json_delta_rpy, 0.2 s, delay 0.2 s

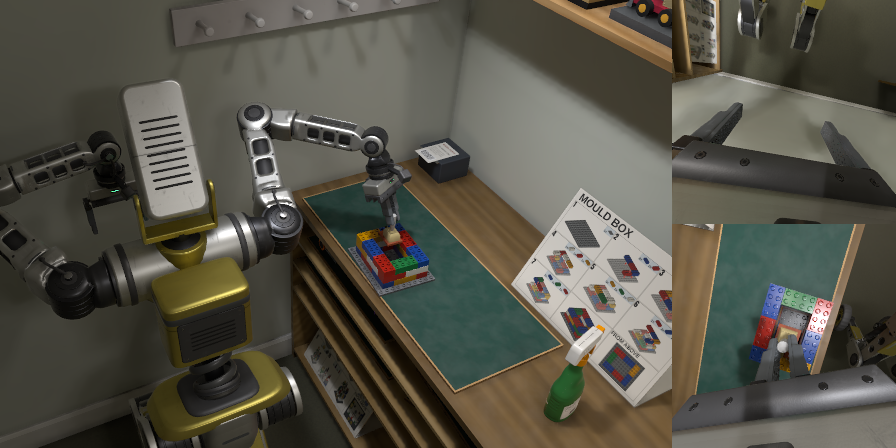R 82 -541 157, -30 -15 -94, -44 90 0, 13. L 333 73 175, 0 0 -100, 0 100 0, 110. Base. Camera -1031 235 1216, 68 -38 -63, -46 -89 3

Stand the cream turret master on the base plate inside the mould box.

{"right": {"position": {"x": -1.1, "y": 0.2, "z": -0.2}, "grip": 0.08}}
